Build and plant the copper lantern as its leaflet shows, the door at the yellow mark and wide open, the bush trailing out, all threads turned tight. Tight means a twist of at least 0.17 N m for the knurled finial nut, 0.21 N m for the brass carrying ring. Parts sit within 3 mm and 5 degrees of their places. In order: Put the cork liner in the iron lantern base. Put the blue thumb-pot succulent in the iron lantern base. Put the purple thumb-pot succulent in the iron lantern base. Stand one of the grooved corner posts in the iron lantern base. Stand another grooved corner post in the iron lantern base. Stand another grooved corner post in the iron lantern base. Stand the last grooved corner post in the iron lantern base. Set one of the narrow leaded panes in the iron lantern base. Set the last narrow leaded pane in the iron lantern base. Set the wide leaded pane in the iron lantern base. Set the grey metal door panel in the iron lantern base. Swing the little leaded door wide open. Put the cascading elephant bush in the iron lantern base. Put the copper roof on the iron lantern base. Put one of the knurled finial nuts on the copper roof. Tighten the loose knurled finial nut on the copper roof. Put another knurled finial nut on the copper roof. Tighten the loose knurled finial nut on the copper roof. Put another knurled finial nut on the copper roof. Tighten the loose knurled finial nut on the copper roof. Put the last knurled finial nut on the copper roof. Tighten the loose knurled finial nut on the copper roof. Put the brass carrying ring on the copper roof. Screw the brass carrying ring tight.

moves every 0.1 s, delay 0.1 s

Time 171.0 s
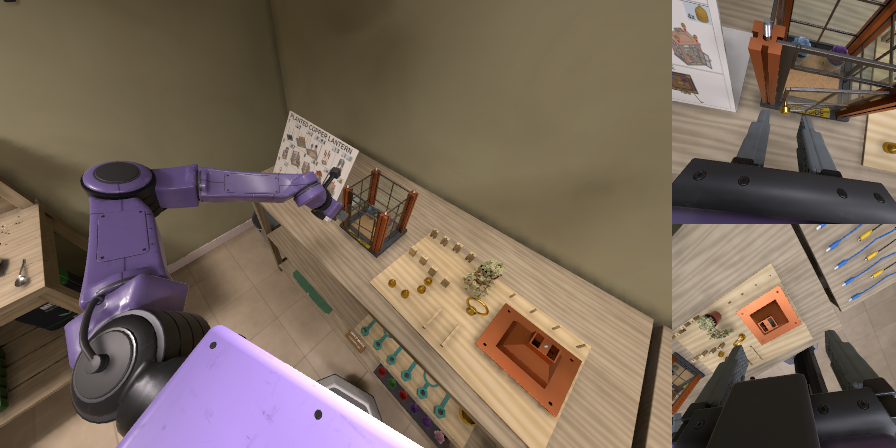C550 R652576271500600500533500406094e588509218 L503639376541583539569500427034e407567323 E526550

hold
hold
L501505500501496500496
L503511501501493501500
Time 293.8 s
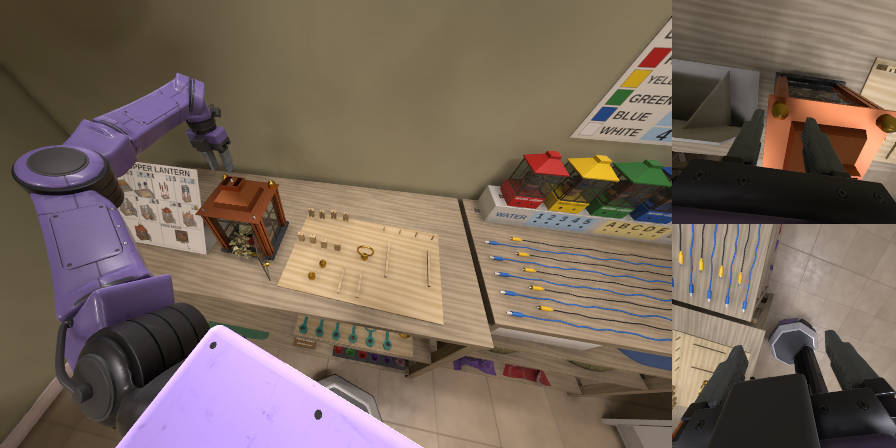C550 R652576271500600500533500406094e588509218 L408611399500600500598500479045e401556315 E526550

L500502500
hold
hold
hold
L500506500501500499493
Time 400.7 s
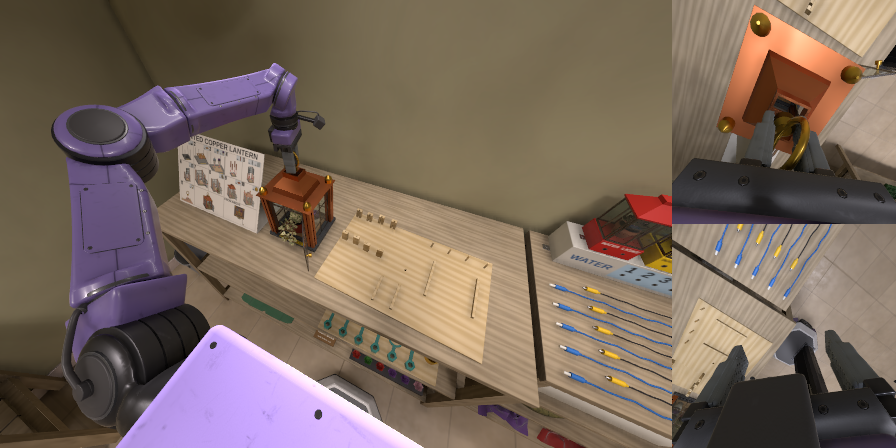C550 R652576271500600500533500406094e588509218 L466604391500600499472499404025e418545322 E526550

L500500500500531500500
L500500500500525500500
L500500500500523500500
L500500500500522500500
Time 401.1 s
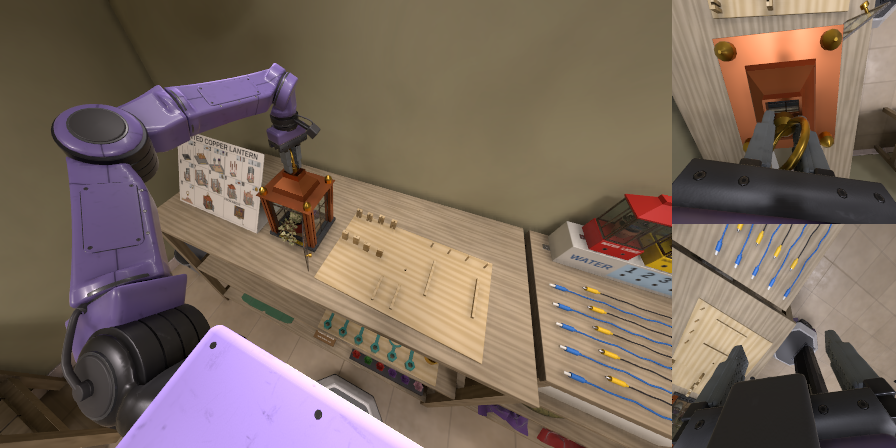C550 R652576271500600500533500406094e588509218 L466604391499600500431499428025e419545322 E526550

L500500500500530500500
L500500500500545500500
L500500500500546500500
L500500499500531500500
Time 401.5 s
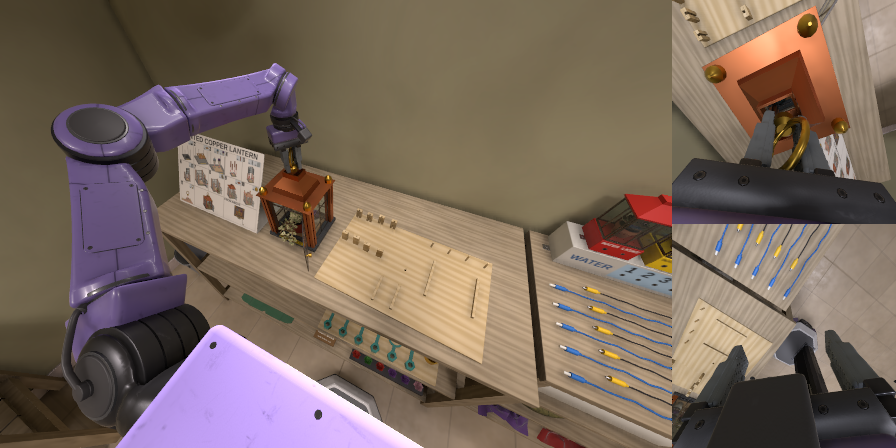C550 R652576271500600500533500406094e588509218 L466604391499600500409499458025e419544322 E526550

hold
hold
hold
L500500499500476499540
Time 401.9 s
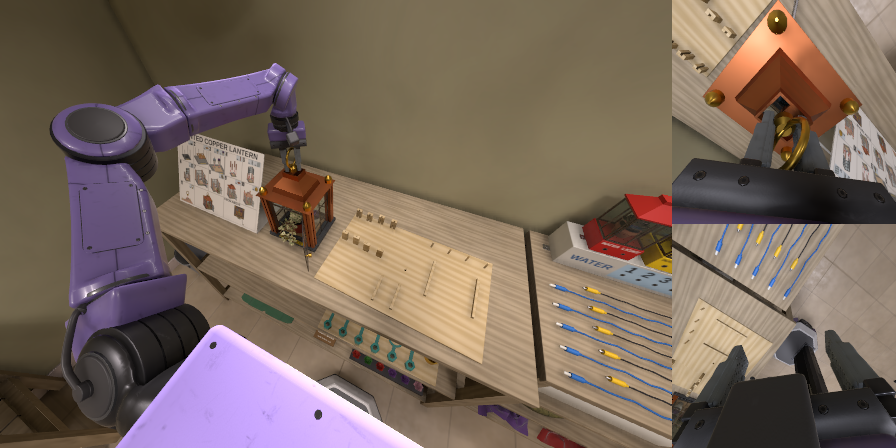C550 R652576271500600500533500406094e588509218 L466604391499600500401499484025e419544322 E526550

L500500499500451499540
L500499500500433500527
L499500500500429500500
L500500500500428500500
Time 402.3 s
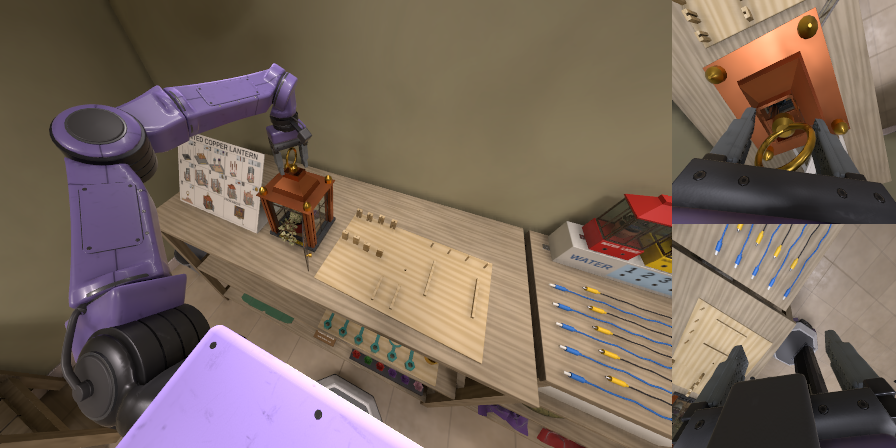C550 R652576271500600500533500406094e588509218 L466604391500600500419500442073e418545322 E526550

L500500500500428500500
L500499500500428500500
L500499500500429500500
L500500499500429500500
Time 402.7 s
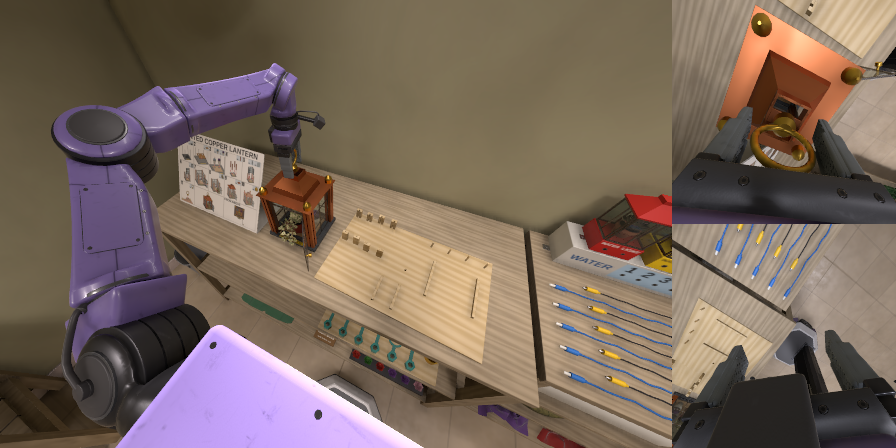C550 R652576271500600500533500406094e588509218 L466604391500600499494499400072e418545322 E526550

L500500499500429500500
L500500499500428500500
L500500500500428500500
L500500500500428500500
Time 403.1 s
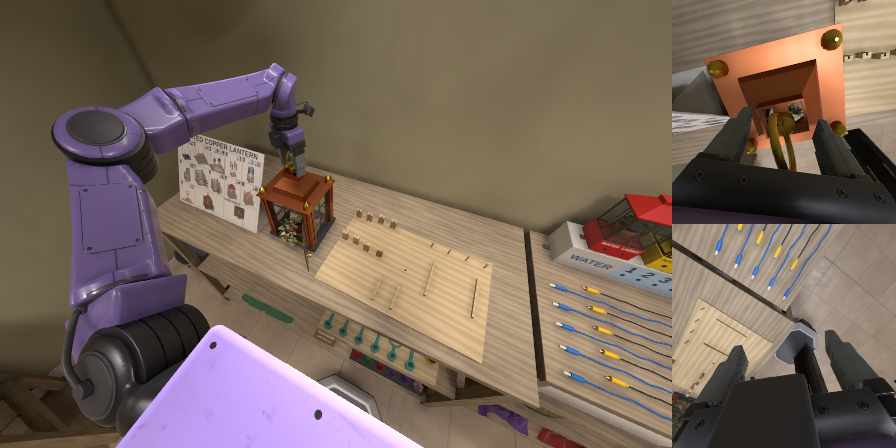C550 R652576271500600500533500406094e588509218 L466604390500600499573500432072e418545322 E526550

L500500500500429500500
L501500500500429500500
L501500500500428500500
L500499500500428500500
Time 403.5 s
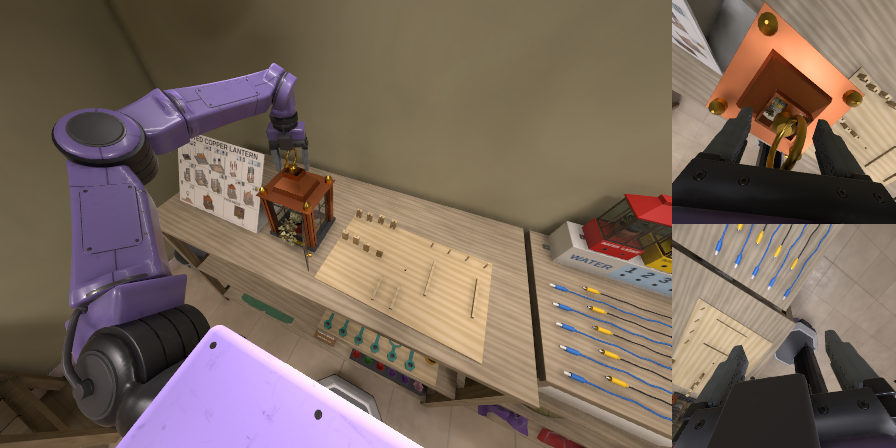C550 R652576271500600500533500406094e588509218 L466604390500600500599500514072e417546322 E526550

L500499500500428500500
L500499500500429500500
L500500500500429500500
L500500500500428500500
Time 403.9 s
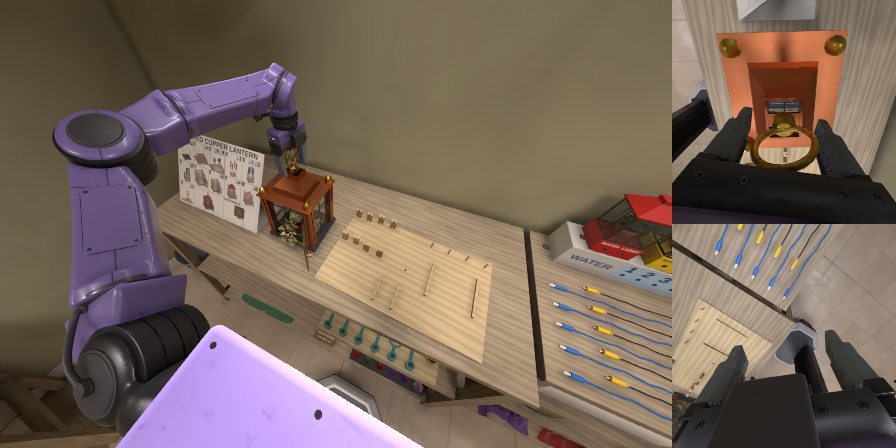C550 R652576271500600500533500406094e588509218 L467603391500600500552500586072e417547322 E526550

L500500500500428500500
L500500500500428500500
L500500500500429500500
L500500500500429500500
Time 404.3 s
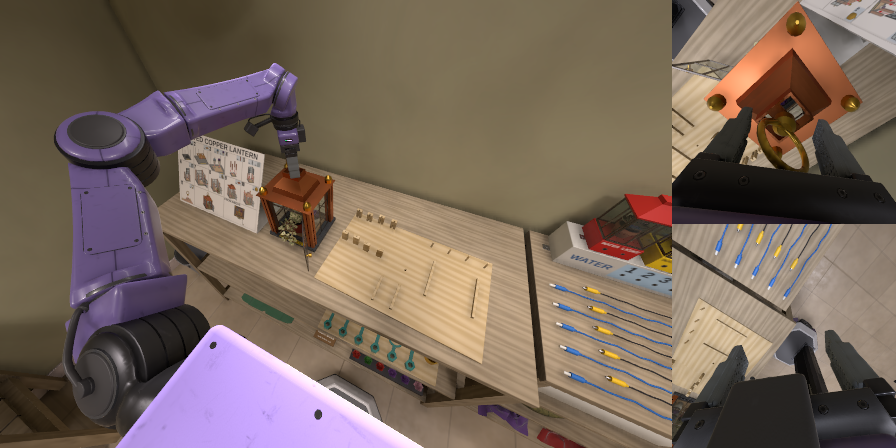C550 R652576271500600500533500406094e588509218 L467603391500600501466499594072e417547323 E526550

L500500500500433499500
L500500500500453499500
L499500500500476500500
hold
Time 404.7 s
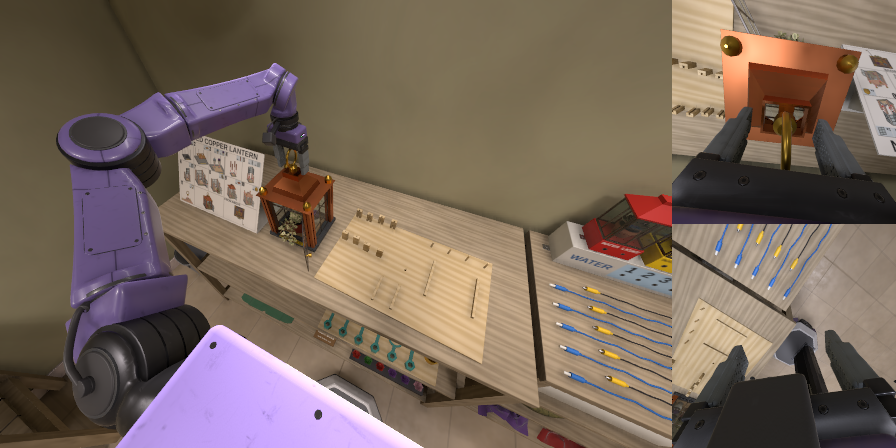C550 R652576271500600500533500406094e588509218 L467603391500600501409500542072e417548323 E526550

hold
L500499500
L500499500500500500460
L500499500500500500460
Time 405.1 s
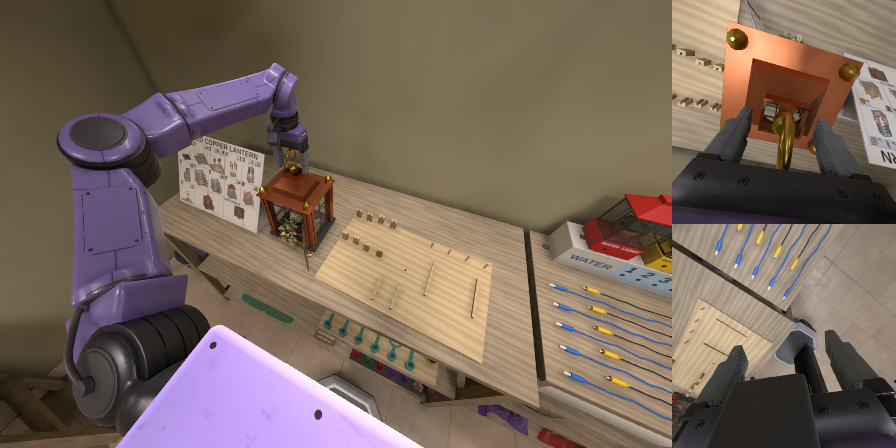C550 R652576271500600500533500406094e588509218 L466603391499600500407499536072e417548323 E526550

L500500500500500500460
L500500500500500500468
hold
hold
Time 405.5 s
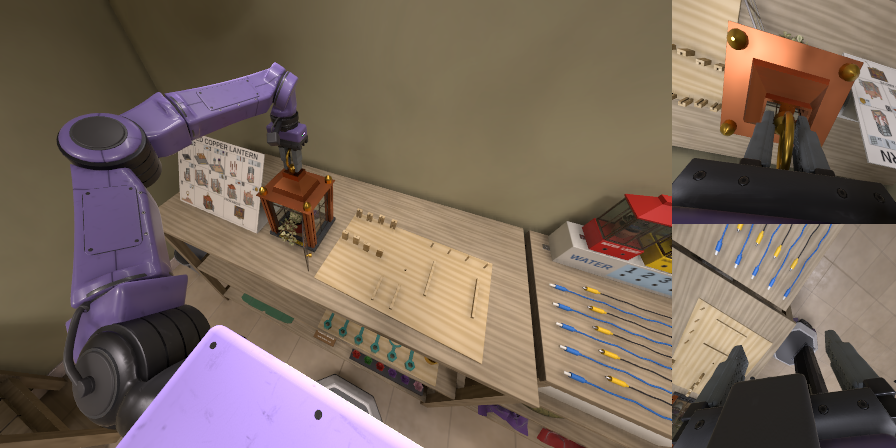C550 R652576271500600500533500406094e588509218 L466603391499600500407499536025e417548323 E526550

L500500500500504500500
L500500500500525500500
L500500500500549500500
L500500500500565500500
L500500499500570500500
